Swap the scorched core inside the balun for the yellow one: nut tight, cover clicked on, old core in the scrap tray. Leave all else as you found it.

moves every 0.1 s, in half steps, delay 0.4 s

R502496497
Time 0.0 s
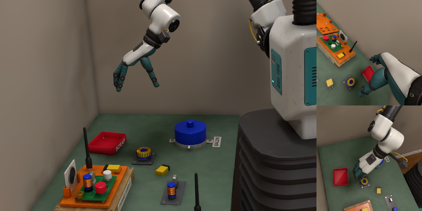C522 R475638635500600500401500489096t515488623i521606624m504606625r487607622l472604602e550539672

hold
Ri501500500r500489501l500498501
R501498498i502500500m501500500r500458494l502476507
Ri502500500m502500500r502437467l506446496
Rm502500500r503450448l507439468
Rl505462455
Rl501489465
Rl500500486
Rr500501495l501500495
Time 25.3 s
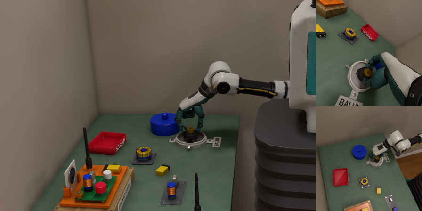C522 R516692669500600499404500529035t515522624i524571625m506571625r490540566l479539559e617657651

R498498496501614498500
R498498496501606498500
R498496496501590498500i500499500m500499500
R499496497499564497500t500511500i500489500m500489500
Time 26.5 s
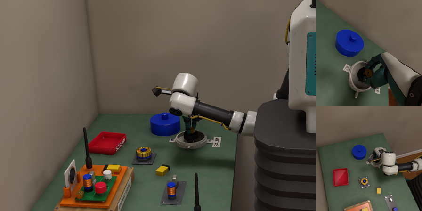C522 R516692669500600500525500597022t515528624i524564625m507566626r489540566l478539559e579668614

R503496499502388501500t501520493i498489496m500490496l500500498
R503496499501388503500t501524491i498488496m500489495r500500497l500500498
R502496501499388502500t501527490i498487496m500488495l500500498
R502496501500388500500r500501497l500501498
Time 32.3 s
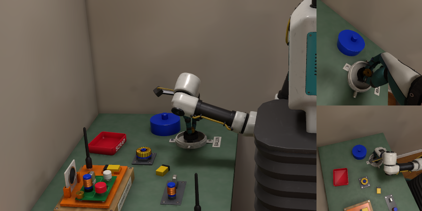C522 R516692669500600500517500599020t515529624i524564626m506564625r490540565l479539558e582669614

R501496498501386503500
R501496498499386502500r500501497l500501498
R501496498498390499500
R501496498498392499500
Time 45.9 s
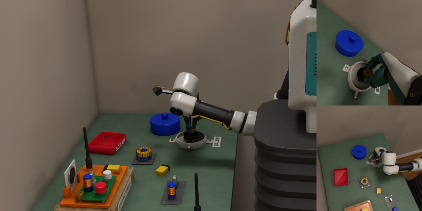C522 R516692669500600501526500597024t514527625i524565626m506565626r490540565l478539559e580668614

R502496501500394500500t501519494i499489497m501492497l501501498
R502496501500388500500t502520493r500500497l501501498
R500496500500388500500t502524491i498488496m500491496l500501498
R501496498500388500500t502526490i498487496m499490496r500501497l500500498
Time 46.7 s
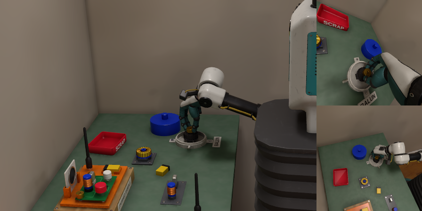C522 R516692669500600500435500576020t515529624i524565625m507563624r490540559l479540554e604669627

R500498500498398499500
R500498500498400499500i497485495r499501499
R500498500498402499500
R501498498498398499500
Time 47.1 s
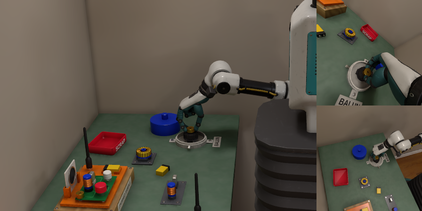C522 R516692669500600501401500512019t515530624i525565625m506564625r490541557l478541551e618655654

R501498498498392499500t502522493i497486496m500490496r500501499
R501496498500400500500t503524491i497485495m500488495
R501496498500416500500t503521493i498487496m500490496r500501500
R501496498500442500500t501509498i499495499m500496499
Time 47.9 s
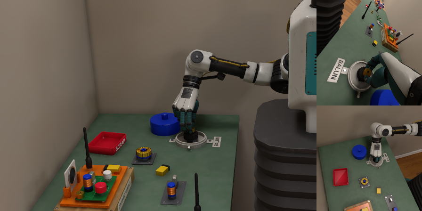C522 R516692670499600500463499407020t514530624i524565625m506564625r490543556l478542551e595648665

R504496498502600501500i500504500m500505500l500499503
R502496497502608501500i500501500m500502500r500499507l501498506
R499494494501604503500
R499496494499600502500r500500504l500500503
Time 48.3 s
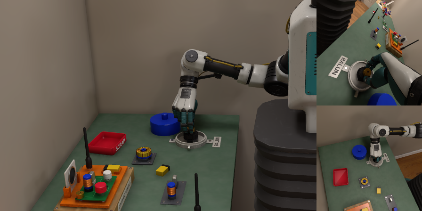C522 R516692670501600500466500406026t514527624i524568626m506567625r490542556l478542551e594649664

R499496494499600502500r500500502l500500502
R499498494501600503500r500500502l500500502
R499498494502604501500
R498496496502608501500r500500501
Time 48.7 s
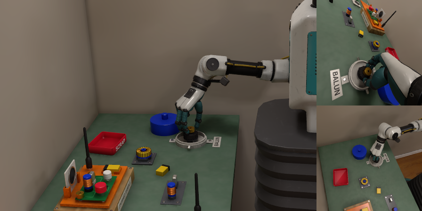C522 R517692670501600500415501447035t514522624i524572626m506572625r490540563l479540557e613644668

R498496496502612501500l500499501
R498496496501614498500
R498498496501616498500
R498498496501614498500
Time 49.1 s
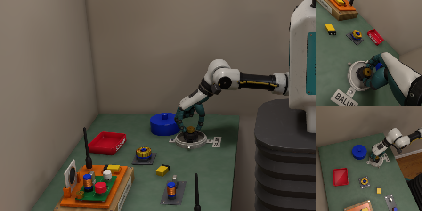C522 R517692669500600499401500511035t514522624i524572626m506571625r490540565l479540559e619654655

R498500496501614498500
R498498496501610498500
R498496496501598498500
R498496496501580498500t500506501i500492500m500493500
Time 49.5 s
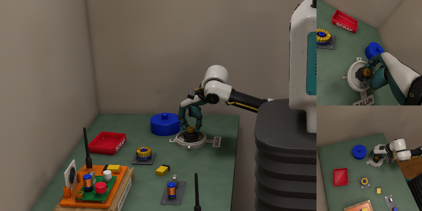C522 R516691669499600499436500576035t515522624i524572626m506571625r490540566l478539560e605669627

R497496498501552498500t500511501i500489500m500489500
R499496497501528498500t501503500i499497500m500499500
Rt501512497i499494498m500495498r500500498l501501498
Rt503522492i498489496m499490495r500500497
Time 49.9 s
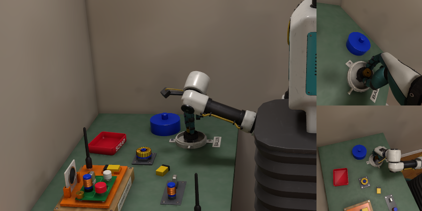C522 R516692669499600500502500600035t515522624i524572626m506571625r490540566l478539560e586669614

R501496498500500500500t503528490i498485495m499487495l501500497
Rr500500497l501500497
Rt503519494i498489496m500492497r500500497
Ri498489497r500500497l500500498
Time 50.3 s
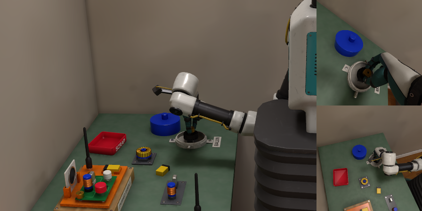C522 R516692669500600501527500596023t515527625i524565626m506566625r490540565l479539559e580668614

R498496499500494500500m500493498r500500497l500500498
R499496497500468500500l500500498
R501496498500436500500r500501497l500501498
R503496499500408500500t503522492i498487496m500491496l500501498
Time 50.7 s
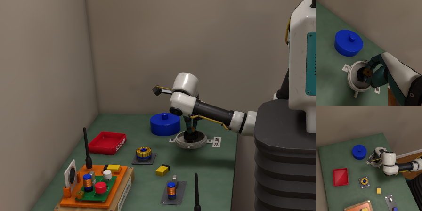C522 R516692669500600500527500596020t514529624i524564625m506563624r490540561l479539556e580668614

R502496501500396500500t503519494i498489496m500493497
R500496500500388500500t502521493i498488496m500492497r499501499l500501499
R500496500499386502500t502523492i498487496m500492497l500501499
R501496498499386502500t502526490i498485495m500490496r500501499
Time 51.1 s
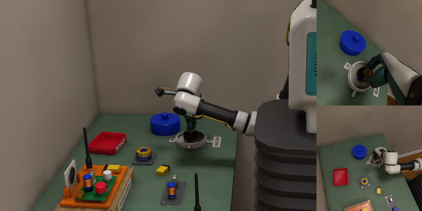C522 R516692669500600500508500600020t514529624i524565626m506563625r490540558l479540553e584669614

R501496498499386502500t502527490r500502499l500501499
R501496498500388500500i498484495
R501496498500390500500
R501496498498394499500
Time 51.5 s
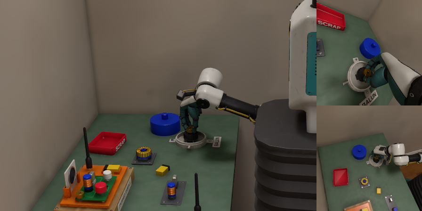C522 R516692669500600500441500581020t515529624i524564625m506563625r490542557l478541552e602669625

R501498498497398501500
R501498498497400501500
R500496500498400499500
R500496500498398499500
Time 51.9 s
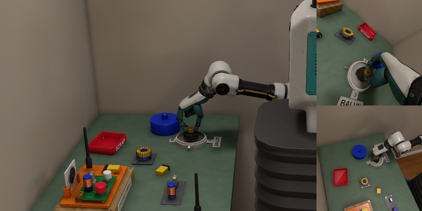C522 R516692669500600501402500518019t515530624i525565626m506563625r490543556l478542551e618657652

R500496500498394499500
R501496498498396499500
R501496498500410500500
R501496498500432500500t502513496i498492497m500494497
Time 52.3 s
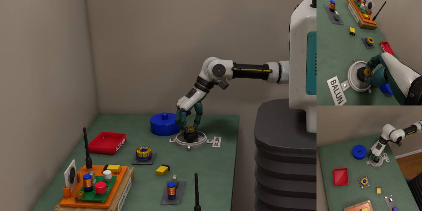C522 R516692669500600500412500452019t514530624i525565626m506563625r490543556l478542551e614644667

R501496498501458498500t501500500i500501500m500499500
R503496499501494498500t500498500i500502500m500502500
R503496499501532498500t499496500i500504500m500504500
R504498500500568500500t499494500i500506500m500507500r500499502l500499501
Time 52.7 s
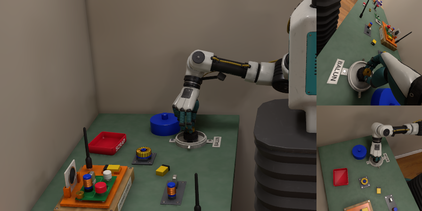C522 R516692669499600500460499408019t514530624i525565626m506563625r490543556l478542551e596648665

R504498498500596500500t500494500i499506500m500507500r500496504l501497503
R505496496500606500500t501497500i499502500m501504500r500499505l500498504
R501494494499604502500m501501500r500499503l500500505
R499496494501602503500r500501504l501500504
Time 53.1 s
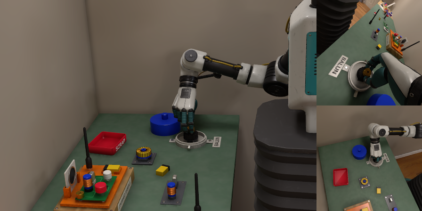C522 R516692670500600500469500405025t514527624i525568626m506566625r490543556l478542551e593649664

R497498493501600503500m500499500r500500504l501499504
R499498494500600500500
R498498496500602500500r500500502
R498498496502606501500r500500502l500500501
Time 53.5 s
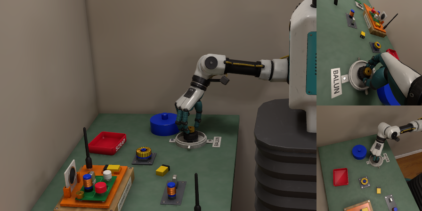C522 R517692670501600500418501443035t514522624i524572626m506572625r490541561l478540555e612644668

R498498496502612501500
R499496497501614498500r500499501
R498498496501616498500
R498498496501614498500
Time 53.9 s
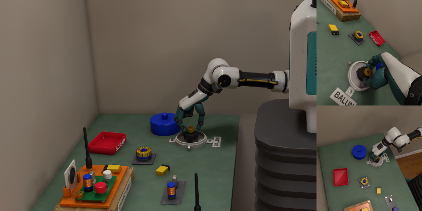C522 R516691669500600499400500506034t515522624i524572626m506571625r490541564l479539559e619652657

R499500494501616498500
R498498496501614498500
R498498496501602498500
R498496496501586498500t500503500i500495499m500497500
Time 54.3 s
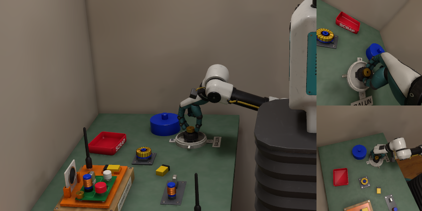C522 R516691669499600499431500572034t515522624i524572626m506571625r490540566l478539560e606668629

R499496497499558497500t500506500i500493499m500494500
R499496497499536497500t501509499i500495499m500496499r500500499l500500499
R499496497501512498500t500504500i500496500m500495500r499500500l501500500
R499498497501496498500t500498500m500496500
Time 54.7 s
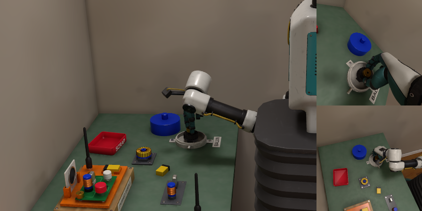C522 R516691669499600500498500600034t515522624i524572626m506571625r490540566l478539560e587670615

R501498498500472500500i500502500r500500501
R501498498500448500500t501509498i499498499m500498499r500500499
R502498497500422500500t502520495i499492498m500493497r500500497l500500498
R502496497500402500500r500500497
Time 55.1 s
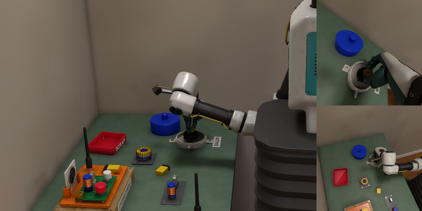C522 R516691669500600500526500596024t514527624i524566625m506566625r490540566l479539559e579668614

R503496499499390502500r500500497l501500497
R502496501499386502500t501518494i499491497m499492496r500500497
R500496500500388500500t501521493i498489497m499491496l501501497
R500496500502388501500t501524491i498488496m499490495r500500497
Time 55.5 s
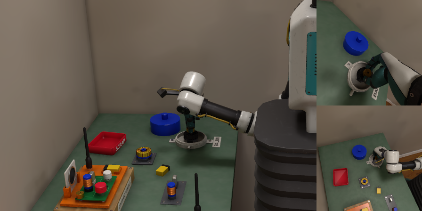C522 R516692669500600500497500600021t515528624i523565625m506564625r490540565l479539559e587669614

R500496500500388500500t501525491i498487496m500490496l500500498
R500496500499392502500r500501497l500500498
R500496500497392501500t500524491l500500498
R500496500497396501500
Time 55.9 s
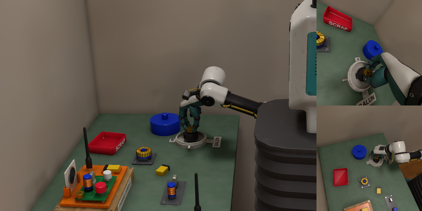C522 R516692669500600500430500572020t516530624i524565625m506563624r490540561l479539556e606668629

R500496500498398499500m500489495r500501498l500501499
R500496500500402500500
R500496500500400500500
R500498500498394499500t501523491r500501499l500501499
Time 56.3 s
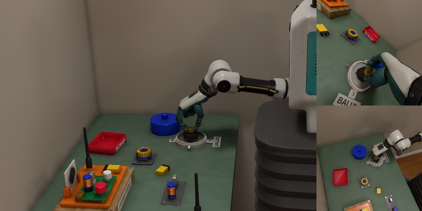C522 R516692669500600500400500506019t516530624i524565625m506564624r490540558l479540553e619653656

R500496500498394499500
R498496499498404499500
R499496497500424500500t501515495i498491497m500492497
R501496498500450500500t500504499i500498499m500498499
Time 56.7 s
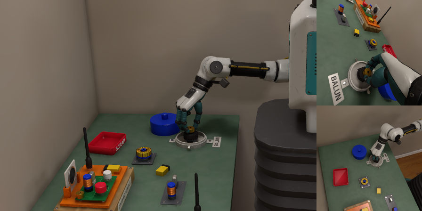C522 R516692669500600501418500443019t515531624i524565625m506564625r490541557l478541552e612644668

R501496498500474500500t500499500i500502500m500502500
Rt500497500i500504500m500504500
Rt500494500i500505500m500505500r500499501l500499501
Rt500494500i500505500m500506500r500499504l500500503
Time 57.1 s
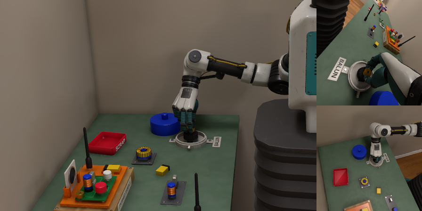C522 R516692669500600499468499405020t515530624i524565625m506564624r490542556l478542551e593649664

Ri500502500m500503500l500499503
Rm500501501r500499507l501498506
Rt500499501r500499505
R501498498502508501500r500500504l500500503
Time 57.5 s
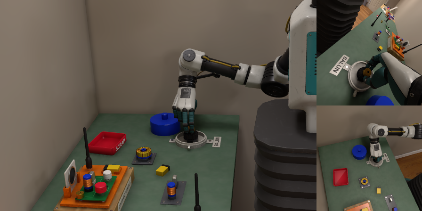C522 R516691670500600499479499402027t515527624i524569625m506568625r490542556l478541551e589649663

R501498498502532501500r500500502l500500502
R503496499501560498500r500500502
R506496499501586498500
R504496498500602500500
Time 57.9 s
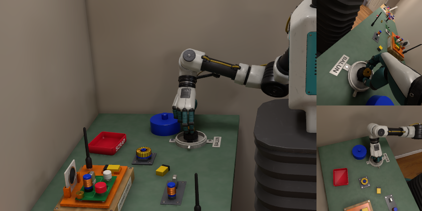C522 R516691670500600499479499402034t515522624i524571625m506571625r490540563l478539557e589649663

R502496497501606503500
R500496496501602503500
R499496494499600502500
R499498494499598502500
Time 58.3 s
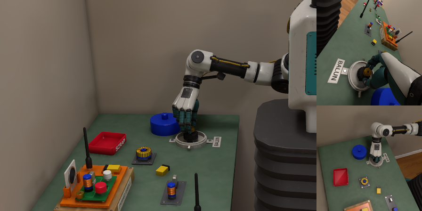C522 R516692670501600500447501415035t515522625i524571625m506571626r490540566l478539559e600647666

R498498496502602501500
R499498497503606499500
R499498497501612498500
R499498497501612498500
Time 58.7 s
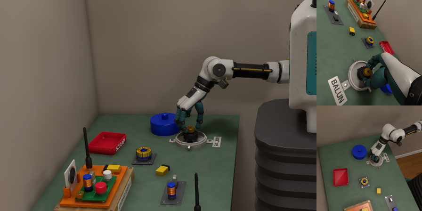C522 R516691670500600500405500469035t515522625i524571625m506571626r490540566l478539559e617645666

R498500496501614498500
R498500496501614498500
R498500496501616498500
R498498496502616497500
